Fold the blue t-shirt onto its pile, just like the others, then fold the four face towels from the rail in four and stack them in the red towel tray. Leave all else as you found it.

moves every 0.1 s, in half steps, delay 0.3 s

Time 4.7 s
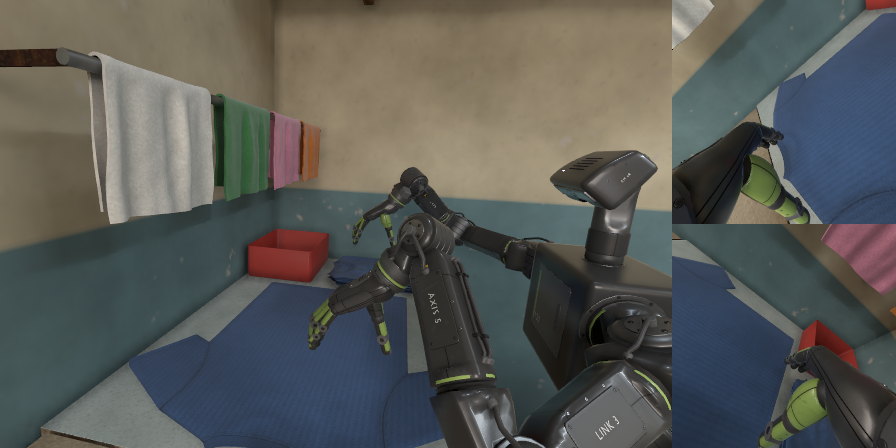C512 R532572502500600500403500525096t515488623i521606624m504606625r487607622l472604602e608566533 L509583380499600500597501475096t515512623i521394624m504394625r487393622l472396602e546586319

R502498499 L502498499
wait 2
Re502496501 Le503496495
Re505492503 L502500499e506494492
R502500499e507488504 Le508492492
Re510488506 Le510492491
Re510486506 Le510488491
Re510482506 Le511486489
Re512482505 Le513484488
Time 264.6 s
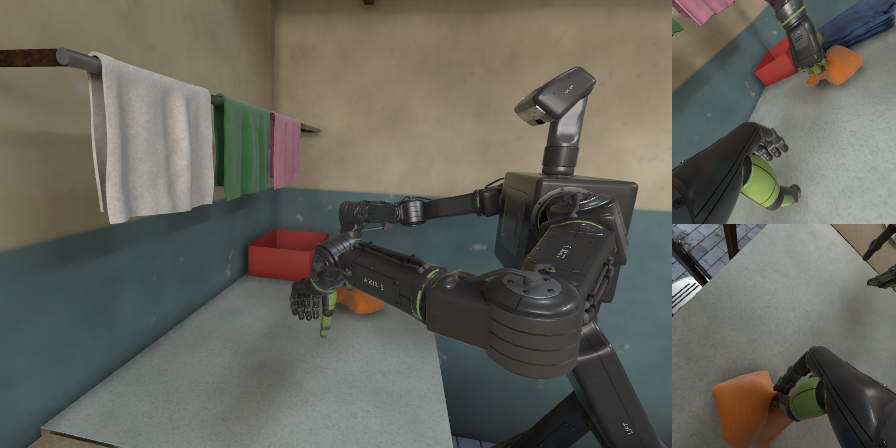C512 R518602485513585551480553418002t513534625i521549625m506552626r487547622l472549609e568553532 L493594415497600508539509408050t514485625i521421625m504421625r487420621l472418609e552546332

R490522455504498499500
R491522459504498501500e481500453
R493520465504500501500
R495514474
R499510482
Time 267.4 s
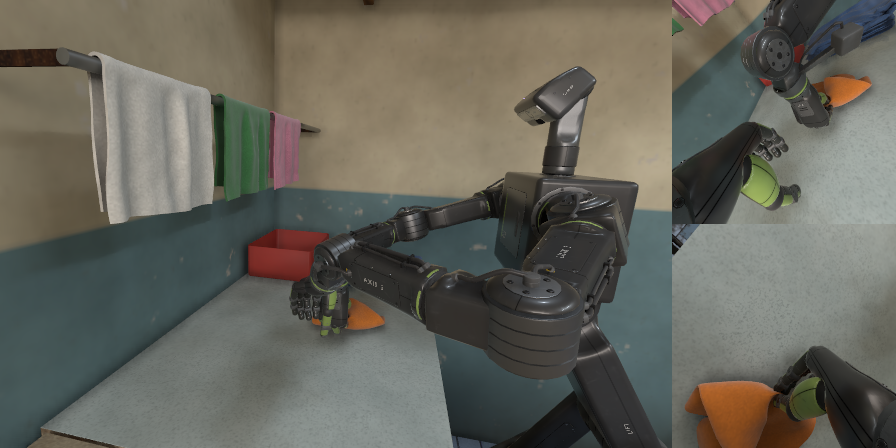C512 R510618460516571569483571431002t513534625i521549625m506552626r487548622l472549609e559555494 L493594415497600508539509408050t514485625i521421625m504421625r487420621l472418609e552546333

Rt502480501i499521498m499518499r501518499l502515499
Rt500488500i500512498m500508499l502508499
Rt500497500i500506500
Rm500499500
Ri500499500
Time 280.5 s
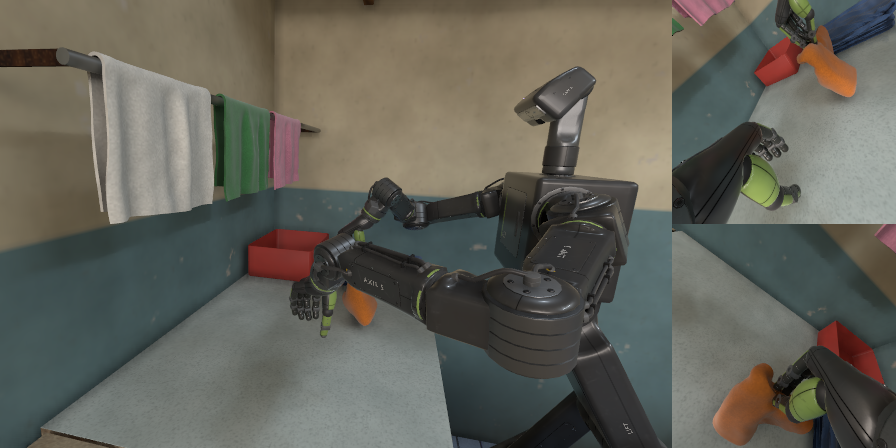C512 R515578484508600497405509531003t515534625i522551626m504552627r487547622l472549610e573554539 L493594415497600508539509408050t514485625i521421625m504421625r487420621l472418609e552546333

R510442516e505454517
R509446516499496498500e503456512
R509452516499496498500e505456511
R507464512e507468512
R504474507500498500500
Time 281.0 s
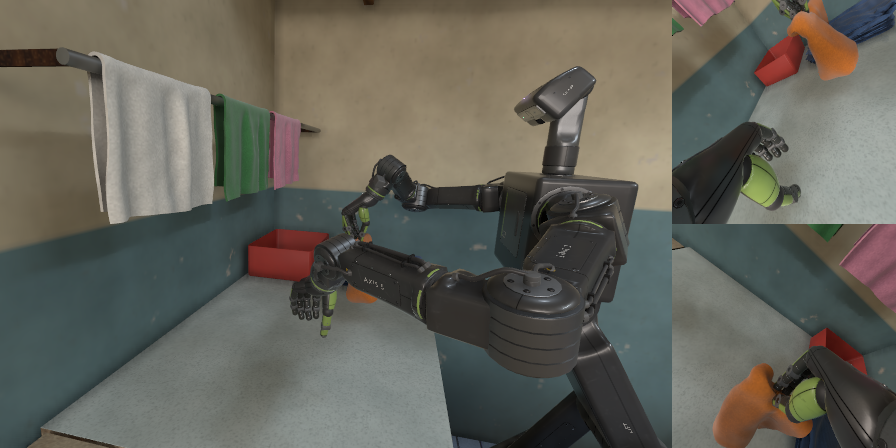C512 R517563488509600498404509527003t515534625i522551626m504552627r487547622l472549610e574538545 L493594415497600508539509408050t514485625i521421625m504421625r487420621l472418609e552546332

R503488505500498500500
hold
hold
hold
hold
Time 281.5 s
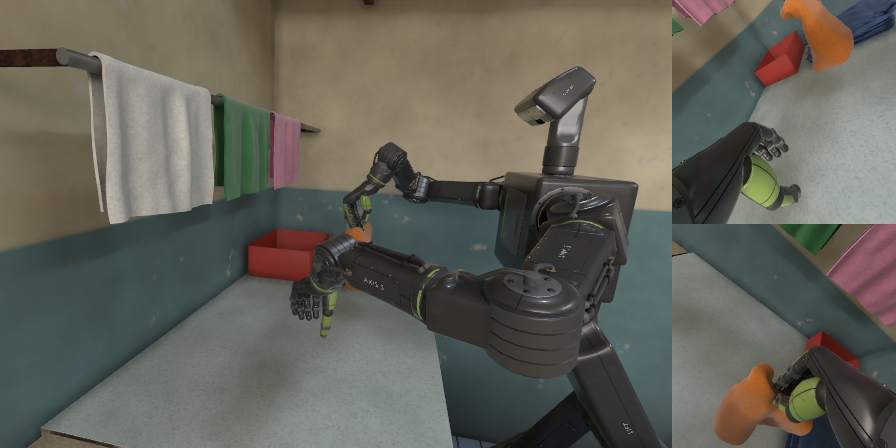C512 R518557490509600498404509526003t515534625i522551626m504552627r487547622l472549610e575534547 L493594415497600508539509408050t514485625i521421625m504421625r487420621l472418609e552546332

hold
hold
hold
hold
hold
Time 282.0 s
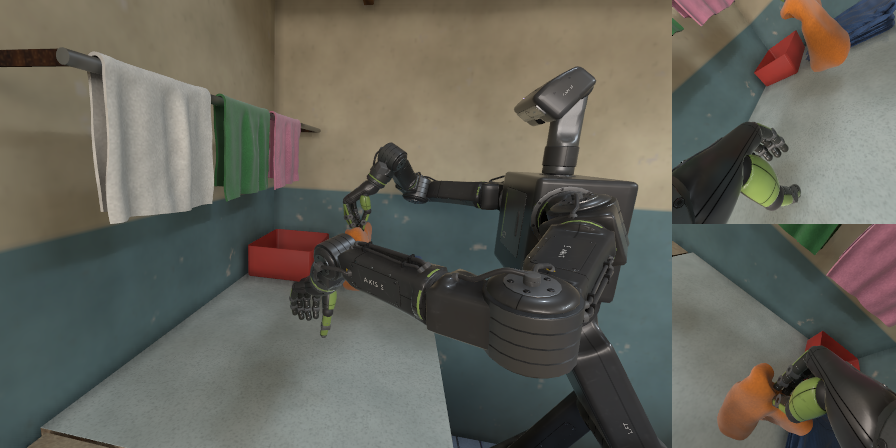C512 R518557490509600498404509526003t515534625i522551626m504552627r487547622l472549610e575534547 L493594415497600508539509408050t514485625i521421625m504421625r487420621l472418609e552546332

hold
hold
hold
hold
hold
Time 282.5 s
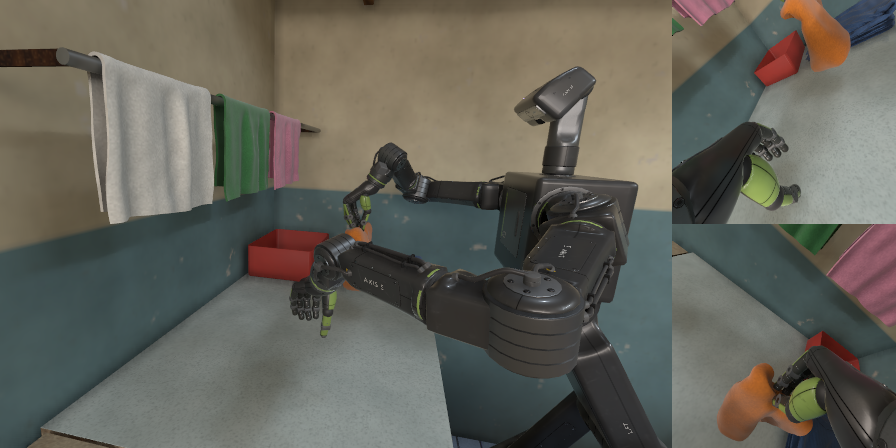C512 R518557490509600498404509526003t515534625i522551626m504552627r487547622l472549610e575534547 L493594415497600508539509408050t514485625i521421625m504421625r487420621l472418609e552546332

hold
hold
hold
hold
hold
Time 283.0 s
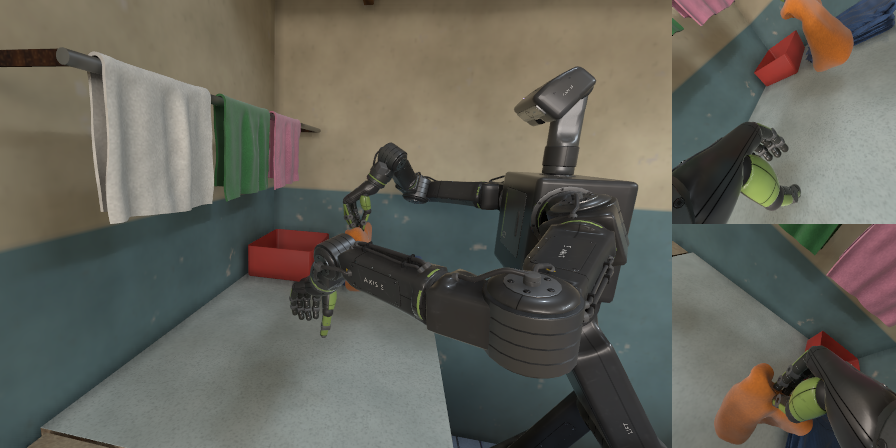C512 R518557490509600498404509525003t515534625i522551626m504552627r487547622l472549610e575534547 L493594415497600508539509408050t514485625i521421625m504421625r487420621l472418609e552546332

hold
hold
hold
hold
hold
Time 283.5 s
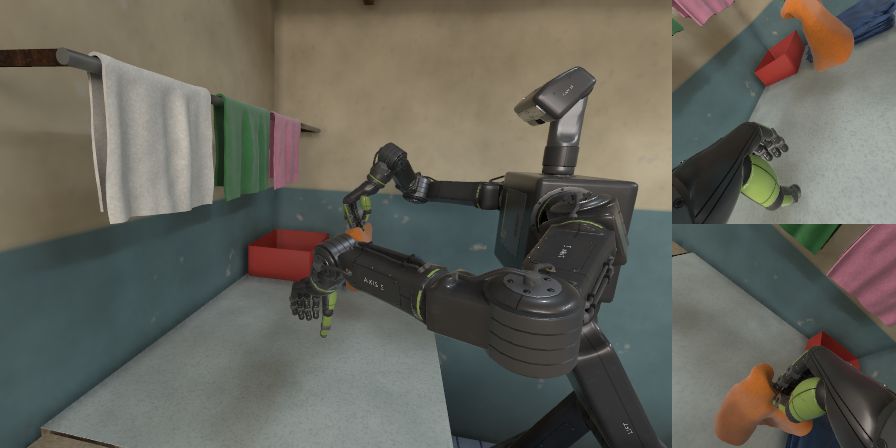C512 R518557490509600498404509526003t515534625i522551626m504552627r487547622l472549610e575534547 L493594415497600508539509408050t514485625i521421625m504421625r487420621l472418609e552546332

hold
hold
hold
hold
hold
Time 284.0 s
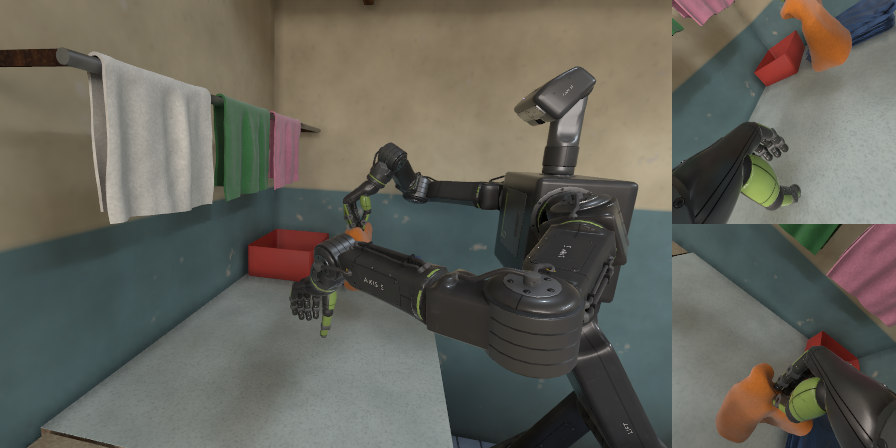C512 R518557490509600498404509526003t515534625i522551626m504552627r487547622l472549610e575534547 L493594415497600508539509408050t514485625i521421625m504421625r487420621l472418609e552546332

hold
hold
hold
R510500497
R517502493e503492505
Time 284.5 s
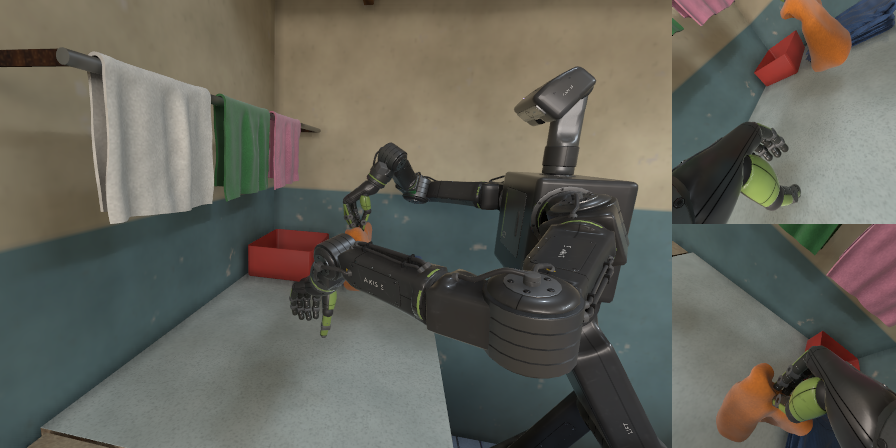C512 R518557490509600498404509526003t515534625i522551626m504552627r487547622l472549610e575534547 L493594415497600508539509408050t514485625i521421625m504421625r487420621l472418609e552546332

R524506487500498500500e506482509
R531508483
R536510480500498500500
R540516479500498500500e501498502
R539516477500496500500e502486501
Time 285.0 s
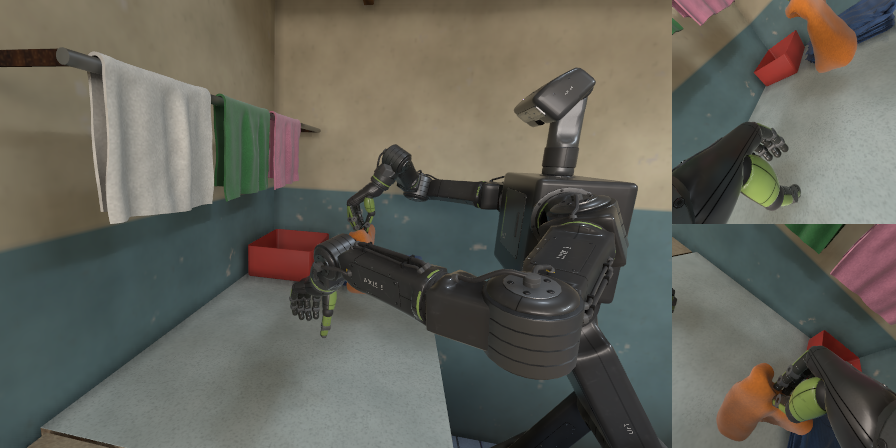C512 R522559487509600498403509525003t515534625i522551626m504552627r487547622l472549610e576531548 L493593415496600508539509408050t514485625i521421625m504421625r487420621l472418609e552546332

R537516478e500490500
R537518478e495504497
R537518476498498501500e494506493 L502496501
R535518476500496500500e494498491
R535520476499496498500e494488491
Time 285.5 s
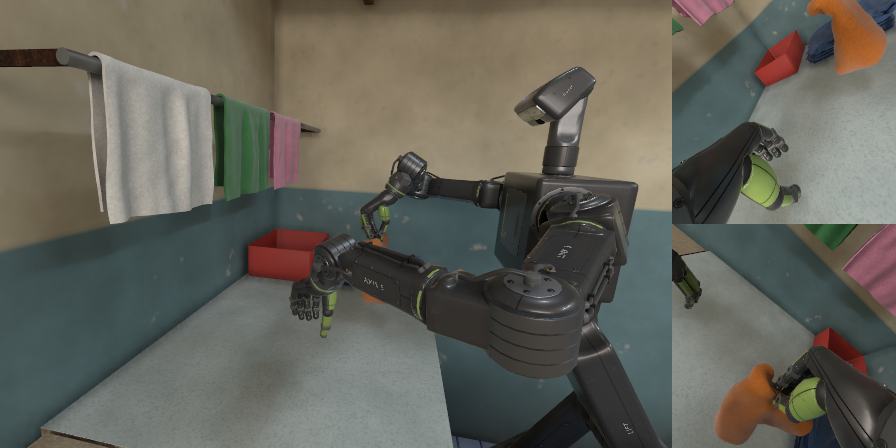C512 R532564480508600498403509523003t515534625i522552626m504552627r487547622l472549610e576531548 L493593415497600508539509408050t514485625i521421625m504421625r487420621l472418609e552546332

R538520471499498496500e489492489
R538522471499500496500e487500483
R534526472498500494500e487494483
R531524475498500494500e488492487
R517520485499500496500e492496492
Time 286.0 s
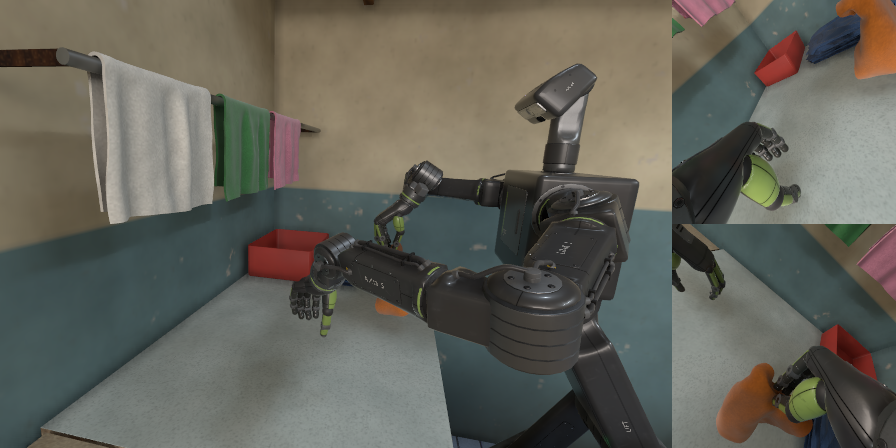C512 R542570473510599498403510521003t515534625i522552626m504552627r487547622l472549610e573529544 L493593415496600508539509408050t514485625i521421625m504421625r487420621l472418609e552546333

R501526496499500496500e497508497 Le499498502
R483530505498500494500
R469526508
R459522511499500498500
R458524513499500498500
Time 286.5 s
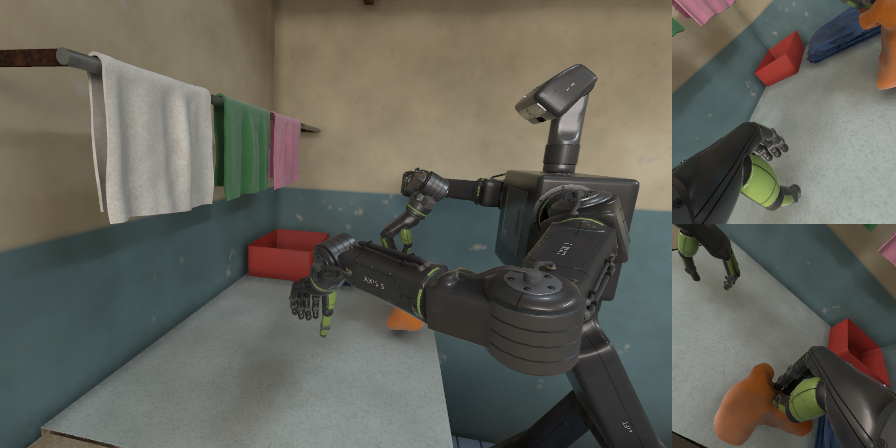C512 R544578469515599497403515521003t515534625i522551626m504551627r487547622l472549610e571530542 L493594415497600508539508408050t514485625i521421625m504421625r487420621l472418609e552546333

R458524513
R460524513499500498500
R462522512
R463520510498500499500
R463522510
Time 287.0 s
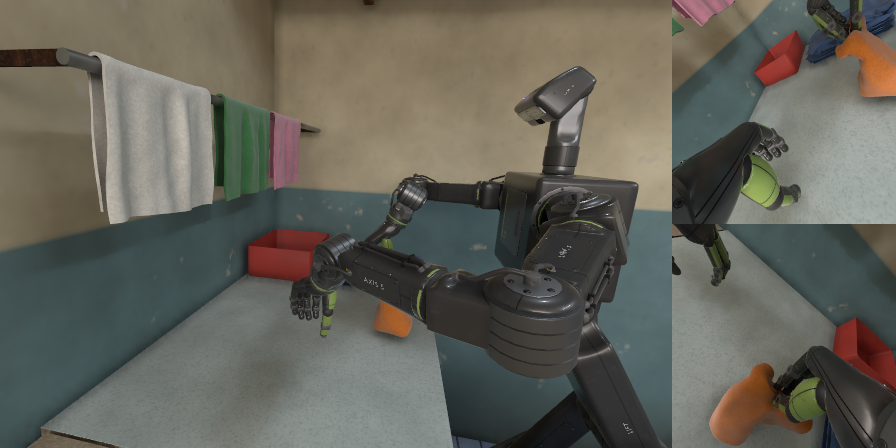C512 R532585472518598497404518521003t515534625i522551626m504551627r487547622l472549610e571535542 L493593415497600508539509408050t514485625i521421625m504421625r487420621l472418609e552546333

R463522510
R463520510500500500500
R464520512
R464522512499500498500
R463522510
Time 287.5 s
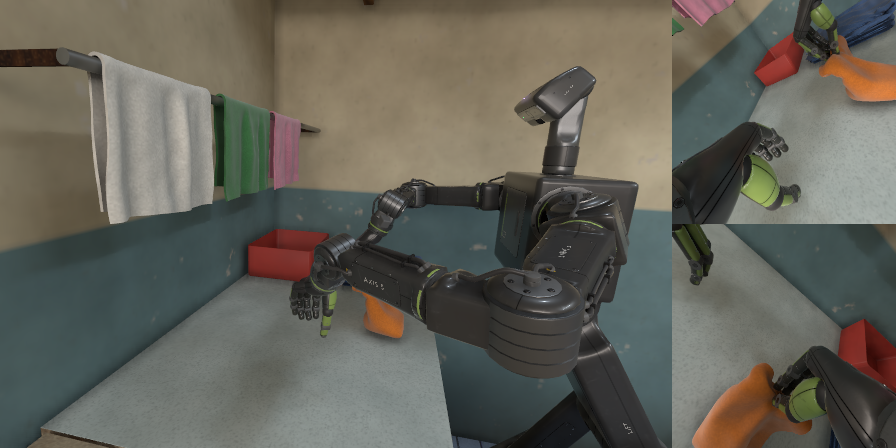C512 R521591474519598496404520521003t515533625i522551626m504551627r487547622l472549610e571538541 L493593415497600508539509408050t514485625i521421625m504421625r487420621l472418609e552546333

R465524509
R467526509499500498500
R468526511
R468526511499500498500
R469528508
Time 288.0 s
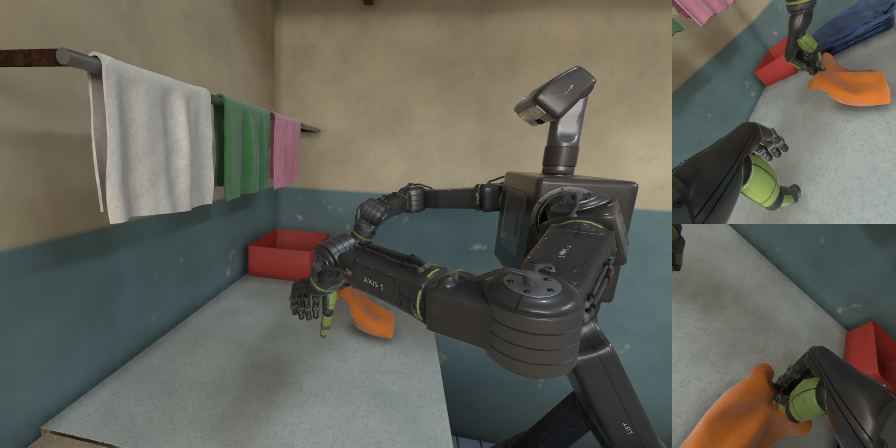C512 R511598477521598496405522520003t515533625i522551626m504551627r487547622l472549610e569542538 L493593415497600508539509408050t514485625i521421625m504421625r487420621l472418609e552546332

R469530508498500499500
R469530508498500499500
R469530508499500498500
R470530510499500498500
R471530508499500498500
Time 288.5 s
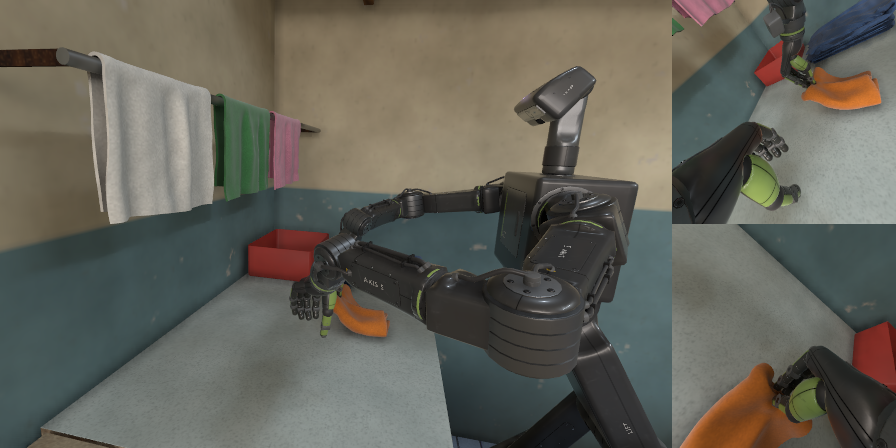C512 R501607479524597495405524520003t515533625i522551626m504551627r487547622l472549610e567546533 L493593415497600508539509408050t514485625i521421625m504421625r487420621l472418609e552546332

R473528507
R477524506
R483518507
R489512505
R495504503
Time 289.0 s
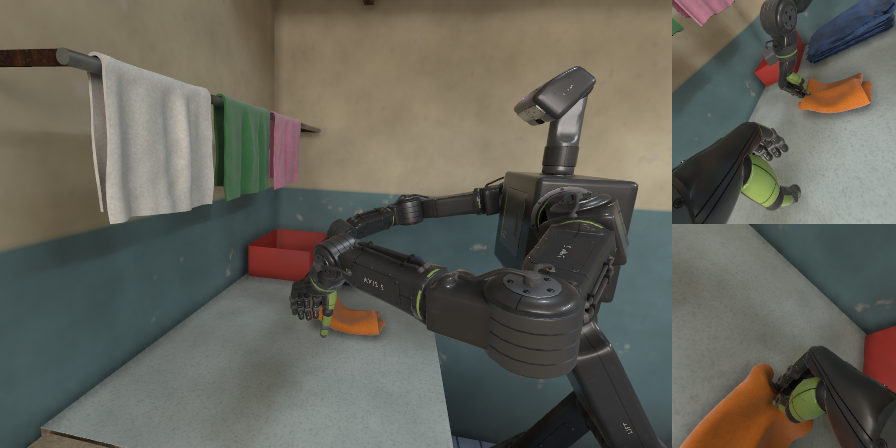C512 R493615480526596495406526520003t515533625i522551626m504551627r487547622l472549609e564550526 L493593415497600508539509408050t514485625i521421625m504421625r487420621l472418609e552546332

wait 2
Rt504538482
Rt503527489i498487494m501495495r499507501l499506501
Rt501504497i499507499m500509498r499516501l498516501
Rt500487500i500521500m500521499r499523500l499523500
Rt500483500i500520500m500519499r501516500l501520499
